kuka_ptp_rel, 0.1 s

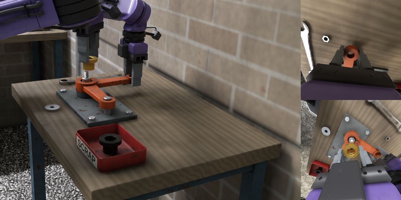R joints 109 25 84 99 -38 -110 -27, 460 -34 135, 0 0 -100, 70 71 0, 49. L joints 93 -1 85 47 -51 -108 -94, 607 -12 43, 0 1 -100, 7 -100 -1, 42. Torso joints 684. Base. Camera 103 -1148 450, 42 84 -35, 90 -43 5

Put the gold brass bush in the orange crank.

R: PTP_REL {A1 0.01, A2 -0.15, A3 -0.08, A4 0.08, A5 -0.09, A6 0.20, A7 0.09}
R: GRIP(38.5)
L: GRIP(31.5)
